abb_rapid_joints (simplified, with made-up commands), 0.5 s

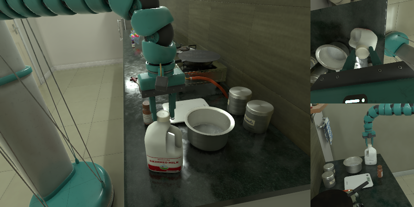R joints -45 30 22 0 0 -30 53, 754 -37 195, 0 0 -100, -79 -62 0, 39. Torso joints 810. Camera 928 -419 485, -39 76 -52, 91 42 -7
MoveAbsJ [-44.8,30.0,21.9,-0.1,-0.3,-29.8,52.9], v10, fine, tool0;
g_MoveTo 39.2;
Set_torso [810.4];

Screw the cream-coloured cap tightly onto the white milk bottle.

MoveAbsJ [-44.2,29.7,21.5,-0.4,0.4,-29.2,103.4], v20, fine, tool0;
g_MoveTo 33.6;
Set_torso [809.4];
